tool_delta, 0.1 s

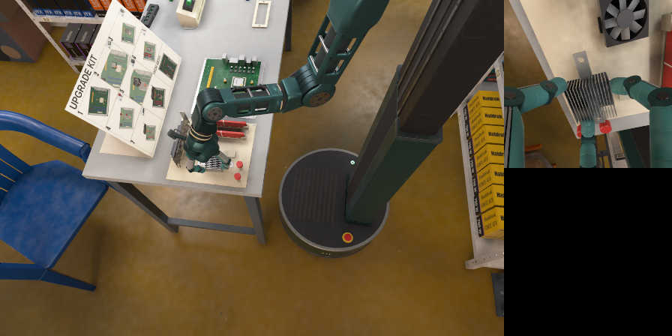R -199 908 438, 6 100 2, 79 -5 61, 57, tips 0 -37 152, 31 18 152, -32 19 152. Base. Camera 968, -8 91 41, 100 9 0

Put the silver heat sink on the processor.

R516519475484494500485t500513496i485492495m515489494 B500500500
